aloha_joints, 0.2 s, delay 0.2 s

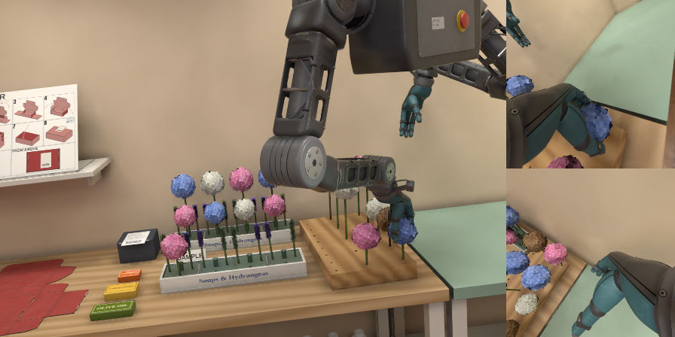R joints -37 20 39 136 49 -96 31, 250 -395 340, -25 49 -83, 77 -43 -48, 96, tips 15 -12 123, 21 106 124, 4 106 125, -13 107 122. L joints -5 32 -80 111 -2 -42 5, 78 -43 122, 0 0 -100, -21 98 0, 65, tips 15 -4 125, 24 -84 126, 6 -84 125, -10 -40 64. Torso joints 763. Base. Camera -635 1067 617, 74 -64 -21, -67 -74 -11
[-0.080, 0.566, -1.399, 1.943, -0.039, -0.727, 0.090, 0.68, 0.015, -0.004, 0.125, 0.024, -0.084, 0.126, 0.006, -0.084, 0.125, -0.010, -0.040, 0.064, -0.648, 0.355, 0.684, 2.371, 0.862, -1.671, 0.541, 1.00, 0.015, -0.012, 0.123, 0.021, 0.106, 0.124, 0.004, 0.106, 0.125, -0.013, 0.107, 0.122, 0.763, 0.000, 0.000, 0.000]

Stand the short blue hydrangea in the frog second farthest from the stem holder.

[-0.086, 0.598, -1.395, 2.091, -0.033, -0.844, 0.083, 0.52, 0.015, -0.008, 0.125, 0.024, -0.082, 0.126, 0.006, -0.081, 0.125, -0.010, -0.041, 0.061, -0.648, 0.355, 0.684, 2.371, 0.862, -1.671, 0.541, 1.00, 0.015, -0.012, 0.123, 0.021, 0.106, 0.124, 0.004, 0.106, 0.125, -0.013, 0.107, 0.122, 0.763, 0.000, 0.000, 0.000]
